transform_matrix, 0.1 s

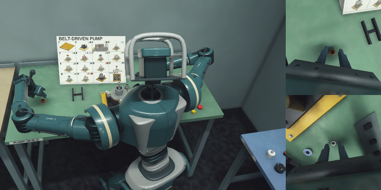R 340 -237 33, 1 -1 -100, 76 -65 1, 27. L 623 326 56, 33 -38 -86, -76 -65 0, 34. Base. Camera -550 465 1082, 59 -44 -68, -54 -84 7
right matrix: 0.654 0.757 0.005 0.340 0.757 -0.654 -0.006 -0.237 -0.001 0.008 -1.000 0.033; gripper: 0.027
left matrix: 0.558 -0.763 0.325 0.623 -0.660 -0.646 -0.383 0.326 0.503 -0.001 -0.864 0.056; gripper: 0.034
base: 0.000 0.000 0.000

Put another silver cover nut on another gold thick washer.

right matrix: 0.654 0.757 0.005 0.338 0.757 -0.654 -0.006 -0.237 -0.001 0.007 -1.000 0.021
left matrix: 0.558 -0.763 0.327 0.623 -0.660 -0.647 -0.383 0.326 0.504 -0.002 -0.864 0.056
